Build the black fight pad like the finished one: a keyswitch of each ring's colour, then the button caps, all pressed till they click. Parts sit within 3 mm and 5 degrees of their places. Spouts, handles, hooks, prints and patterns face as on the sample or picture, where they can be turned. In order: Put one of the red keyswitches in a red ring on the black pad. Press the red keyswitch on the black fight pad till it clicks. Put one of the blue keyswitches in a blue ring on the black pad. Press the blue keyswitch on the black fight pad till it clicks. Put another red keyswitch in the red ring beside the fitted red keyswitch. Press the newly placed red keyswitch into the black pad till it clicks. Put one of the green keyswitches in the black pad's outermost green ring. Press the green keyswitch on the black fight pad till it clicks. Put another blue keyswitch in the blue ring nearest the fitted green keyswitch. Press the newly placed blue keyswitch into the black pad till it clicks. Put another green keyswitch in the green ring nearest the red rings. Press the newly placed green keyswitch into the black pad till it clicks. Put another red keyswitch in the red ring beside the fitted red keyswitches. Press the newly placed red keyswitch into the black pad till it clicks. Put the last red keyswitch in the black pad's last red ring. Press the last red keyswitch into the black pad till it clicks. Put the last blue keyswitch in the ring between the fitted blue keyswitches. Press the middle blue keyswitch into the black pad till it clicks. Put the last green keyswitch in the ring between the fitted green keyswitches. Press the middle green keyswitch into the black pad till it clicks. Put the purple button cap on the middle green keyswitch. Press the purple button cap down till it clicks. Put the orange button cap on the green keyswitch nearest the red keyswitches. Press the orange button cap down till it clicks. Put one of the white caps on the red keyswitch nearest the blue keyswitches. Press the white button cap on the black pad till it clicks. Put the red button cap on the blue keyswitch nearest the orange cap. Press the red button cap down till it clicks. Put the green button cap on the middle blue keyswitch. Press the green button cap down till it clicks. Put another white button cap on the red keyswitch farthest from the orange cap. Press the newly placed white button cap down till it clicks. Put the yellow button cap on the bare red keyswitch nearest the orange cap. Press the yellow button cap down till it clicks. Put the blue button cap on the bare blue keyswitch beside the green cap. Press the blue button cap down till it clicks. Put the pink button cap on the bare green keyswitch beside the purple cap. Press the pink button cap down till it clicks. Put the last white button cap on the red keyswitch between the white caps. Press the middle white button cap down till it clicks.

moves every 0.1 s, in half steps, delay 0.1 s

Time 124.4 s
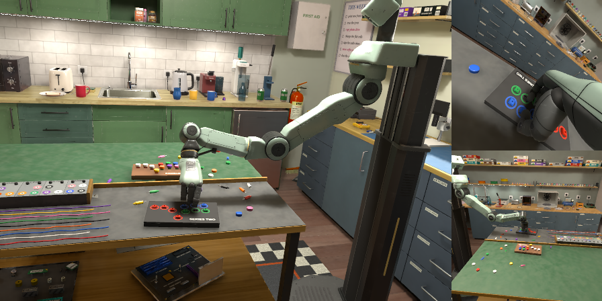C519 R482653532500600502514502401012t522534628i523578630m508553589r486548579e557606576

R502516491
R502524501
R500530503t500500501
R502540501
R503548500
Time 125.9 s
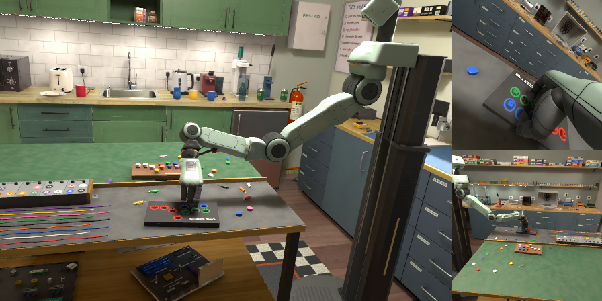C519 R482650537499600502512502401018t523528635i523578630m508553589r486548579e557608579

R500494606498510499500t500505494
R499506608498510499500t500505495
R497504606500510500500t500503497
R500502609501510498500
R499500611501510498500
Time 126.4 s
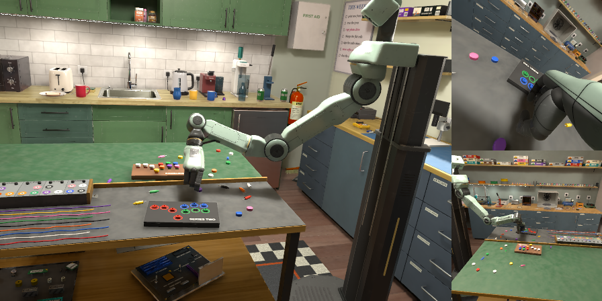C519 R482649567500600501502501400012t523534629i523578630m508553589r486548579e560613594

R499502611500510500500
R499504608500510500500
R499504608501510498500
R499502608501510498500
R499502611500510500500
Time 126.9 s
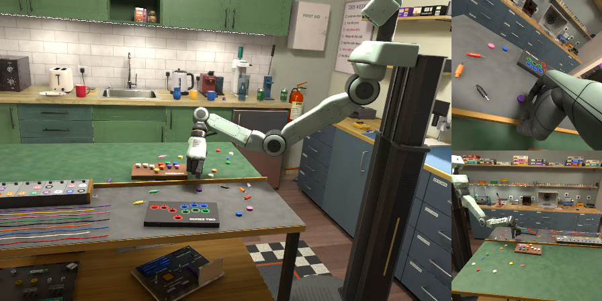C519 R482649597500600500492500400012t523534628i523578630m508553589r486548579e561611609

R500502609500510500500
R497502609502510501500
R497502609502510501500
R500502606500510500500
R500502601500510500500
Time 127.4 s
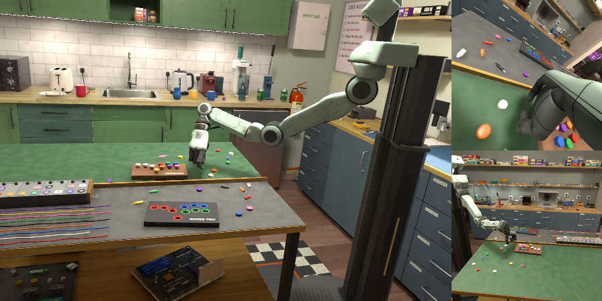C519 R482649627500600499483499402012t523534628i523578630m508553589r486548579e560604625

R499512584503508500500
R499524565503506500500
R500530537
R498530514502502501500
R499524502
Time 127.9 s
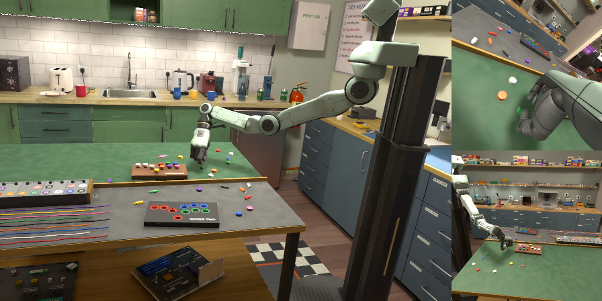C519 R482655642500600500478500403012t523534628i523578630m508553589r486548579e559597633

R500514500
R500508500500500500500
hold
hold
hold
R498516499
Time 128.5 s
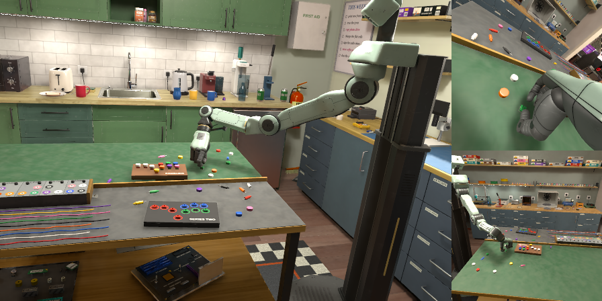C519 R482657642500600500478500403012t523534628i523578630m508553589r486548579e559597633

R497530500i500499500
R497530500t500504500i501495500
R497520500
R500512500t500504500i501495500
R500506500i500496500
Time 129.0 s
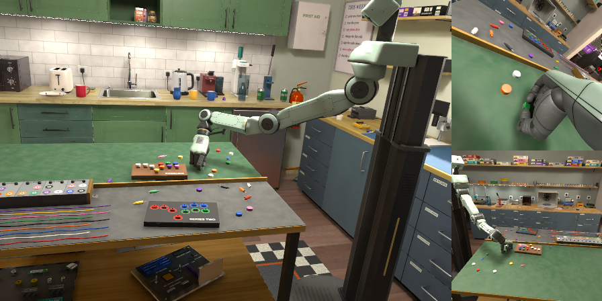C519 R481662642500600500478500403007t523537629i524574630m508553589r486548579e559596633

Ri500496500
Rt500497500i500501501
Rt500500499i500499499m500500499r500500499
Rt500503498i500498499m500500496r500500497
Ri500496499r500500496
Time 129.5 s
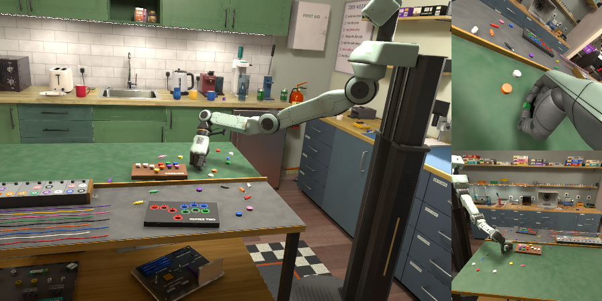C519 R482662642500600500478500403005t523538628i524571630m508553589r486548579e559596633

Rt500503499m500500496r500500496
R500500500m500500496r500500497
R500486500t500504499i500496499m500500496r500500497
R500468497m500500496r500501497
R500450479500498500500i501496499m500500496r500501497
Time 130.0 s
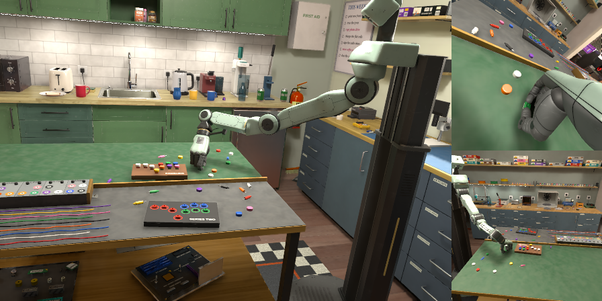C519 R482660642500600500477500403003t522539628i524570630m508553582r486548573e559597633

R500440455501496498500t501505499m500500496r500501497
R501456429503494500500
R501480408503494500500m500501497r500501497
R503498396501494498500
R503502394501494498500
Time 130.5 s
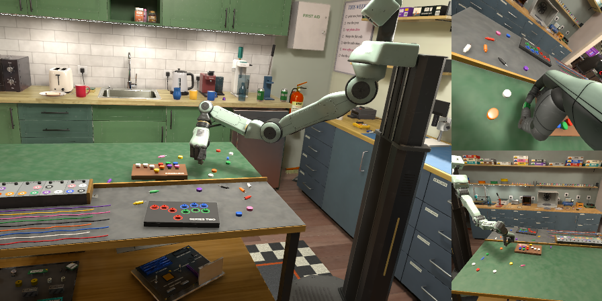C519 R482649625499600502482502402003t522539629i525570631m508554576r486550568e561607621

R501504395501494498500r500502499
R501504395501494498500
R501502395501494498500
R503504396501494498500
R502502398500494500500
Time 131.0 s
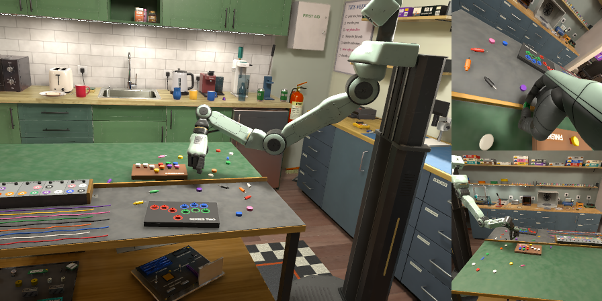C519 R482649596500600505487505401003t522539629i525570631m508554576r486552567e562613606

R503502396500494500500
R503502396501494498500
R501502395503494500500
R500502397502494501500
R502502398500496500500
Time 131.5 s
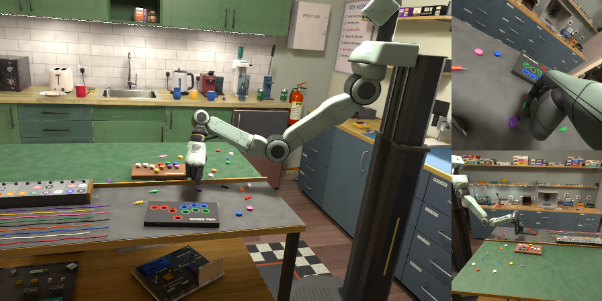C519 R483649567500600507493507400003t522539629i525570631m508554576r486552567e562614591

R503502396500496500500
R503502396502494501500
R503502399502494501500
R502502403502494501500
R501504416
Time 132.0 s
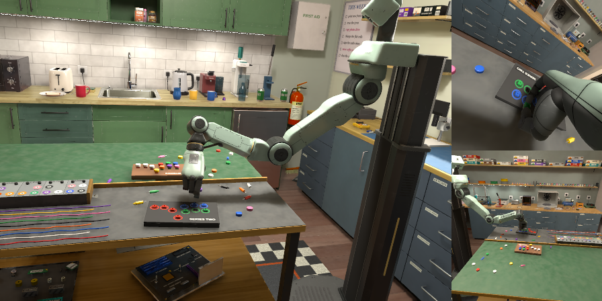C519 R483649539500600509498509400003t522539629i525570631m508554576r486552567e560611577

R501508435500496500500
R500518460
R500522482
R500520494
R500514500
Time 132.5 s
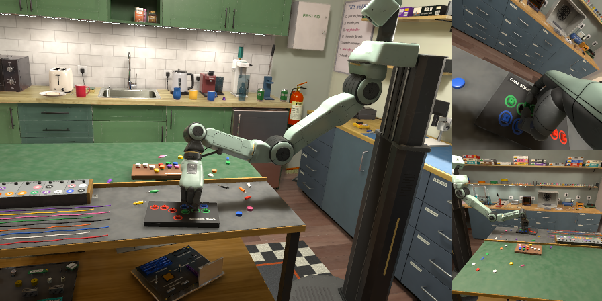C519 R483652526500600510501510400003t522539629i525570631m508554576r486552567e560609572

R500510500
R500508500
R500506500
hold
Rt501504499i500495498
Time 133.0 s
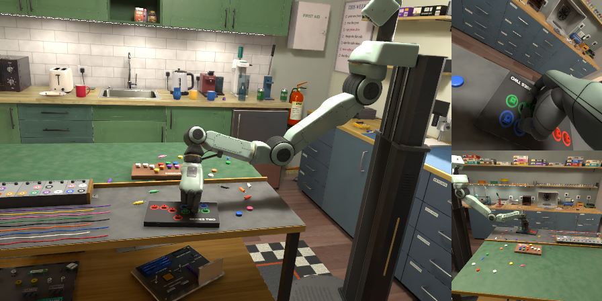C519 R483654526500600509500509400003t522539629i525570631m508554576r486552567e560610572

hold
hold
R500506500
R498510499
R498512499
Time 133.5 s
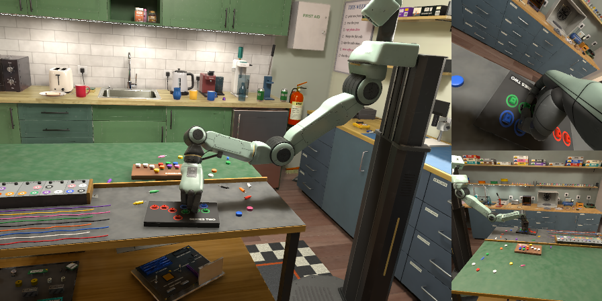C519 R483655526500600509500509400004t523539629i524569631m508554576r486552567e560610572

R498508499t501503499i501497498
R500506500t500501499i500499499
Rt500499500i500501500
hold
Rt500499500
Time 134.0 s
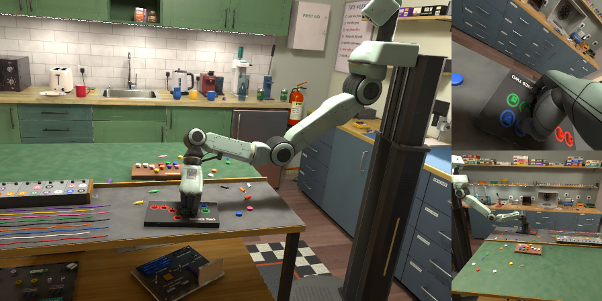C519 R483656526500600509500509400006t523537629i524570630m508554576r486552567e560610572

R500502500i500502501
R500498500t500497500i499504501
R499488502497500500500t500494500i499510500m500499504r500498504
R499480502493500499500t500496499i499508499m500499507r500497507
R500486503494500500500t500500499i500504499m500500507r500497508
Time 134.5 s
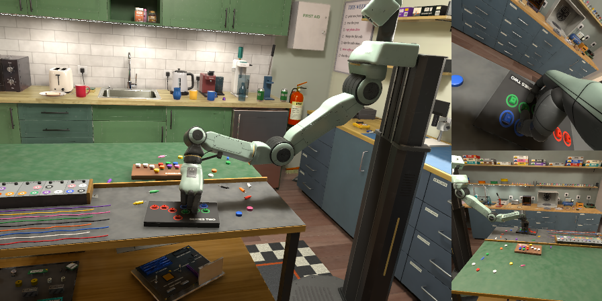C519 R483653526500600507500507400015t523532629i523578630m508553579r486550571e560610573

Rm500500507r500499507
Rm500500507r500500505
Rt500501500r500500503
R500502497r500500502
R500502482496500499500
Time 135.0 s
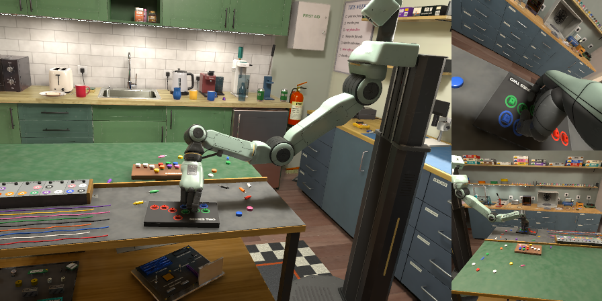C519 R483653526500600506500506400013t523534628i524579630m508553589r486549579e560610573

R502502467492500501500m500500501
R503508476494500500500
R499516492
R499524502
R500530503
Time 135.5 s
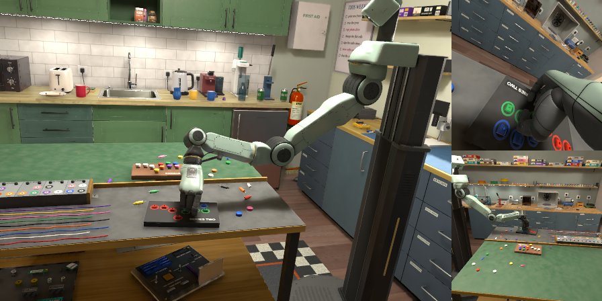C519 R483654521500600502500502400012t523535627i524579630m508553590r486549579e560610572

R502540501t499499502
R502550501
R503548500
hold
R501544496t499495507
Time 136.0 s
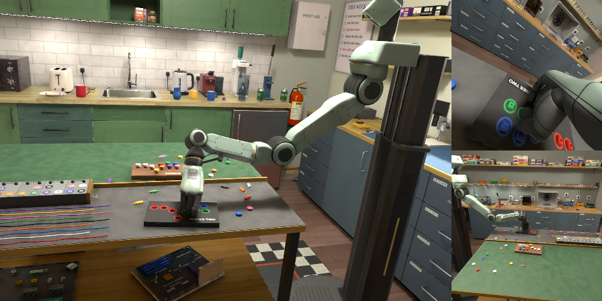C519 R484656522499600503500503400009t523538623i524579630m508553590r486549579e561610572

Rt499494508
R501538496t498494509
R500512494t498493510
R498486499497502497500t498489511i499503501
R498474527497512497500t498488508i499503500
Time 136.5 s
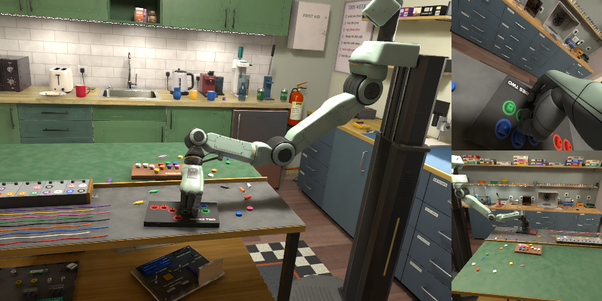C519 R484653521499600503500503400014t522533631i523579630m508553590r486549579e561611571

R498472560497522500500t499490505
R500482585497530500500t501500498
R501494599497536500500t502505494
R498504602498538499500t501506494
R497506601500538500500
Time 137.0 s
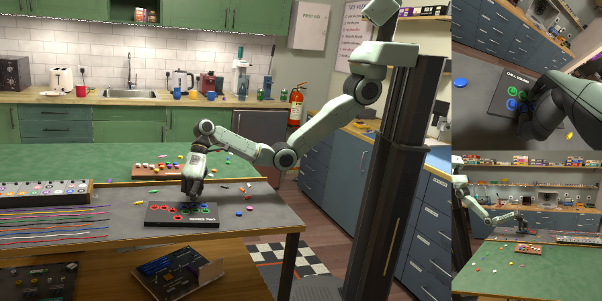C519 R483649544500600500471500404019t522529630i523582630m508553590r486549579e568621583

R497504604500536500500
R499502605500536500500
R498502602500536500500
R499506595501534498500
R498514578501530498500
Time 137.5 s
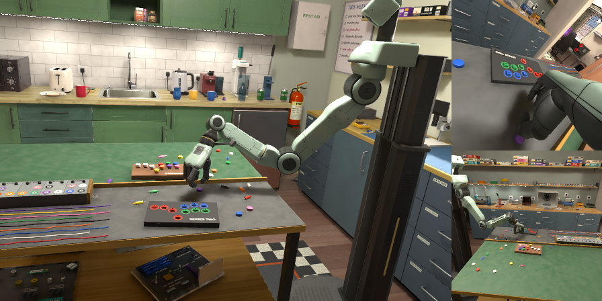C519 R483649572500600500440500420018t522531629i523582630m508553590r486549579e576627595

R498524560500524500500
R498530536502516501500
R501532514503508500500
R500522503
R500514500
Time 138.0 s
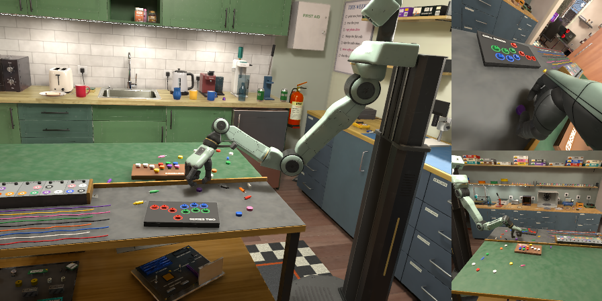C519 R483656581500600500430500428018t522531629i523582630m508553590r486549579e580630597

R500508500
hold
hold
R501518498
R501532498t500499500i500499500
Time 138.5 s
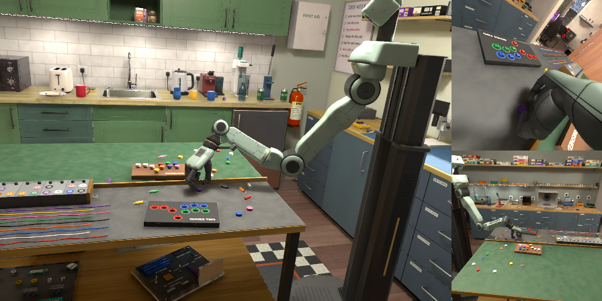C519 R483658581500600500430500428018t522531629i523582630m508553590r486549579e581631597

R500530500t500503500i500495500
R500520500
R500512500499502502500t500504500i500495500
Rt500503500i500495500
R502506501500500500500t500503500i500496501
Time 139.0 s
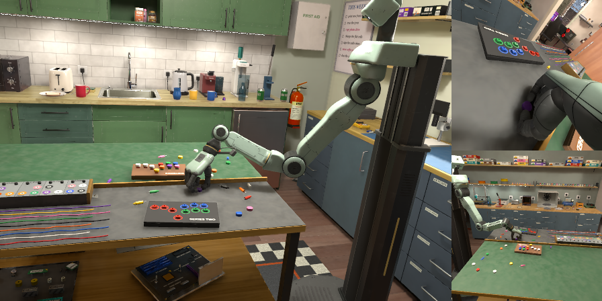C519 R483662580500600500430500429011t522534629i524576630m508553590r486549579e582632597

Rt500498499i500501500
Rt500500499i500499499m500500499r500500499
R500506500t501503498i501497498m500499496r500500496
hold
Rt501504499i501496499m500500496r500500496
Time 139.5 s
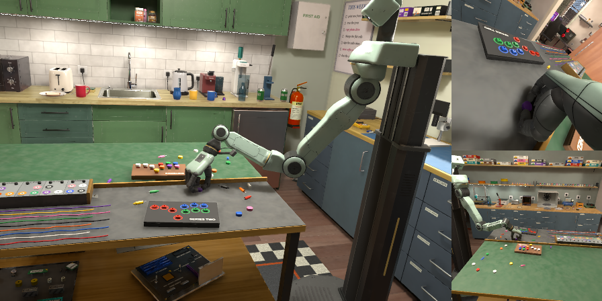C519 R483662580500600500430500429009t523535628i524575629m508552586r486549576e582632597

R500500500t500503499m500500496r500500497
R500484500i500495499m500500496r500500497
R500464494m500500496r500501497
R499446470m500500496r500501497
R500440442
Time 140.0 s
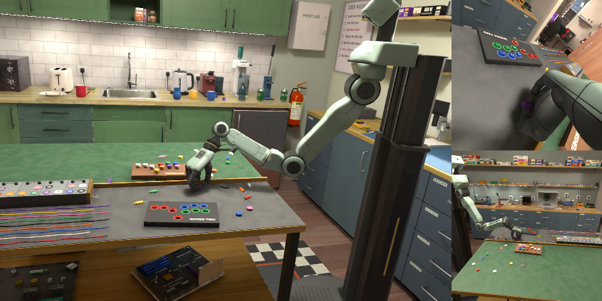C519 R483655578500600500430500429008t523536628i524574630m508552580r486550571e581631596

R501460416m500500497r500501497
R502486398
R500500391m500501498r500501498
R500502391
R501502392
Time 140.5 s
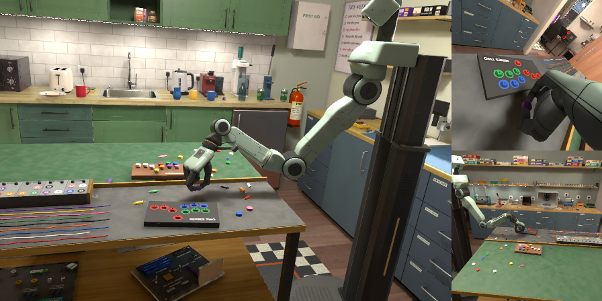C519 R483649551500600500430500429009t523536628i524574630m508553577r486551568e578629585

R502502398
R502502409
R501504426
R500508452
R501512472
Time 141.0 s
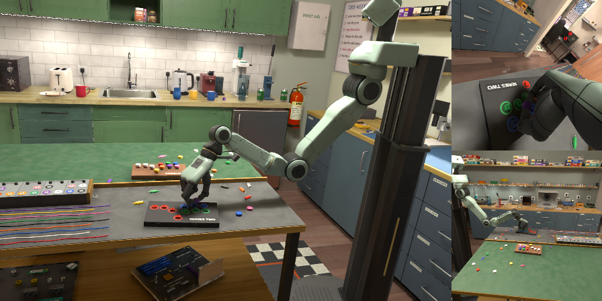C519 R483650529500600501430500429009t523536628i524574630m508553576r486551568e577627575

R501514487
R500512497
R500510500
hold
R500504500
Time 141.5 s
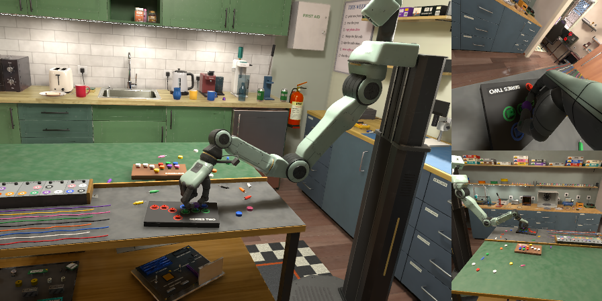C519 R483652527500600500430500429009t523536628i524574630m508553576r486551568e578627574

R499504502
hold
hold
hold
R500506500
R500508500
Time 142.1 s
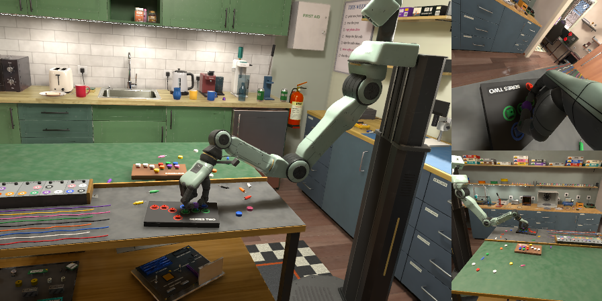C519 R483653527500600500430500429009t523536628i524574630m508553576r486551568e578627574

R500510500
R500508500
R500508500
R500506500
hold
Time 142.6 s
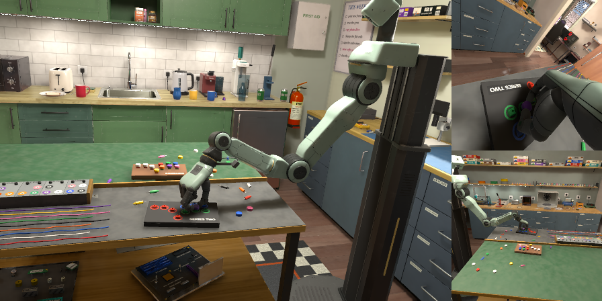C519 R483655527500600500430500429009t523536628i524574630m508553576r486551568e579628575

R500504500
Rt499502499m500501499r500501499
hold
Ri501496498
Rt500501500i500499500m500499500r500499501
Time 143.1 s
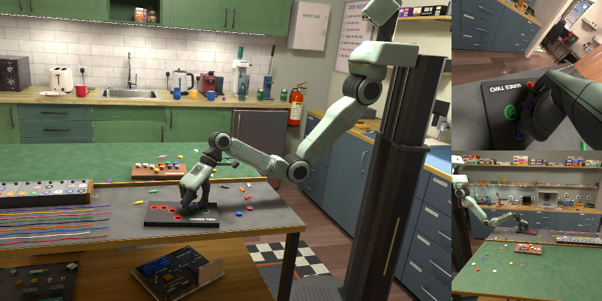C519 R483655527500600500430500429009t522536628i524574630m508554576r486552567e579628575

Rt501500500i500501500m500499501
Rt501499500
Rt500499500i500501500
Rt500498500
Rt500496500i500503500
Rt500494501i499505500
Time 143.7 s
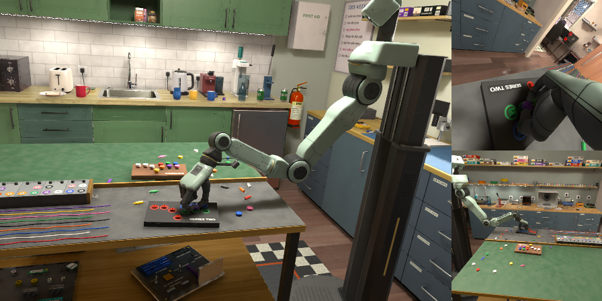C519 R483655527500600500430500429012t523534628i524576630m508553576r486551568e579628575

Rt500497500i499505500m500500502r500499502
Rm500499507r500498506
R500498500m500500507r500498507
R500484500497500503500t500501500m500500507r500499507
R498472499495500506500m500500506r500500505
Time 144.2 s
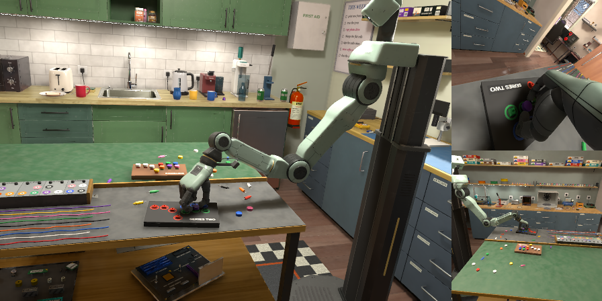C519 R483654527500600500430499429018t523530629i523582630m508553583r486549575e579628575

R486480485493500505500m500500505r500500504
R474496472493500505500
R480508477
R494518492
R500524500
